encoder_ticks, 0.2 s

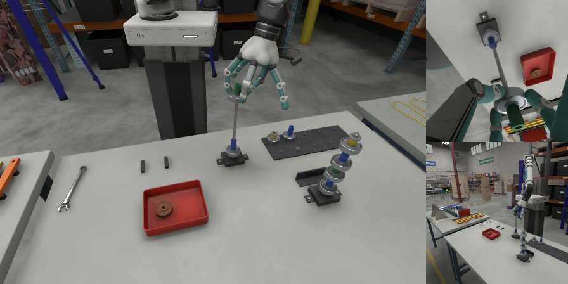R joints -49 28 109 -22 49 118, 434 327 256, 18 -23 -96, 58 -76 29, 49, tips 0 3 140, 110 -36 130, 29 37 147, -29 37 147, -111 -36 129. Torso joints 767. Base. Camera 999 274 575, -74 -6 -67, -7 100 -1
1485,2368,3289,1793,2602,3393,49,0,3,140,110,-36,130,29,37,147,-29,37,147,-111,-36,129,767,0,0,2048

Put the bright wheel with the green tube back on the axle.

1484,2378,3291,1787,2590,3401,34,0,3,140,111,-36,129,19,35,145,-19,35,145,-112,-37,129,767,0,0,2048
